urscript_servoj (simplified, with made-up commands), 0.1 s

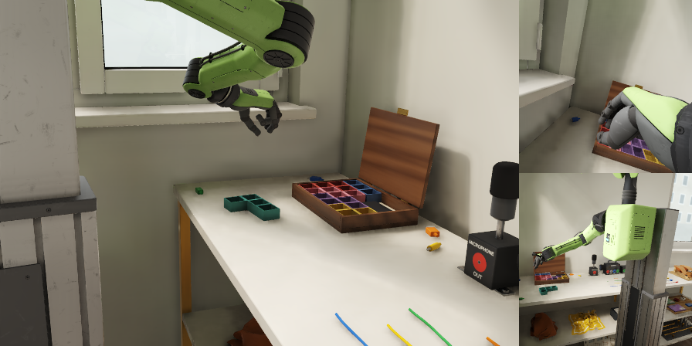R joints -25 66 109 -90 131, 359 -593 931, 30 -39 -87, -17 -92 35, 13, tips 15 33 124, 24 60 126, 7 61 125, -10 40 66. Torso joints 743. Base. Camera -795 -52 1154, 88 -41 -25, -42 -91 2
servoj([-0.4288, 1.1569, 1.9066, -1.5715, 2.2929])
rq_move(221)
set_thumb([0.015, 0.033, 0.124])
set_index([0.024, 0.060, 0.126])
set_middle([0.007, 0.061, 0.125])
set_ring([-0.010, 0.040, 0.066])
set_torso([0.743])
set_base([0.000, 0.000, 0.0000])

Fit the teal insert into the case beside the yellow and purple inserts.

servoj([-0.3926, 1.0600, 1.8872, -1.5864, 2.1177])
set_index([0.024, 0.061, 0.126])
set_base([0.000, 0.000, -0.0001])
